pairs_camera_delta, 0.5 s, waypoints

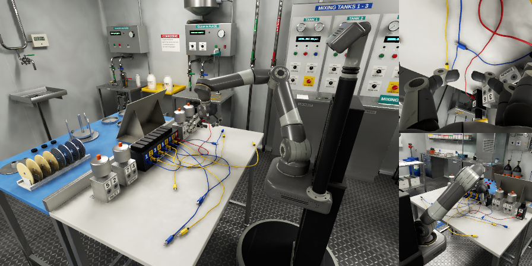R 62 -39 1366, 15 74 66, -99 13 8, 24, tips 0 -25 158, 30 125 157, 0 22 160, -30 125 157. Base. Camera 668, -2 -91 -42

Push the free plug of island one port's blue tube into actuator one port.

position x=-2 y=+6 z=+5 rotation rx=+2.7 ry=+18.7 rz=+9.7 grip=-1 thumb thumb_x=+0 thumb_y=+0 thumb_z=-1 index index_x=+0 index_y=-1 index_z=+1 middle middle_x=+0 middle_y=+0 middle_z=+0 ring ring_x=+0 ring_y=+0 ring_z=+0 | base forward=+0 left=+0 turn_left=+0.0
